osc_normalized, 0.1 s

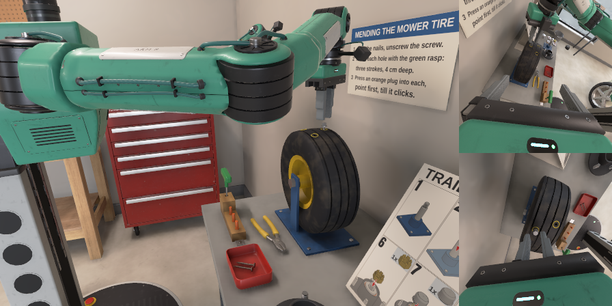R 688 -241 331, 0 1 -100, -90 -43 0, 22. L 678 28 424, -12 -80 -58, -97 -2 23, 110. Base. Camera 254 -846 483, 27 91 -32, 95 -30 -6

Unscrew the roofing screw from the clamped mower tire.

[0.000, -0.001, -0.033, 0.000, 0.000, 0.000, 0.61, 0.000, 0.000, 0.000, 0.000, 0.000, 0.000, -1.00, 0.000, 0.000, 0.000]
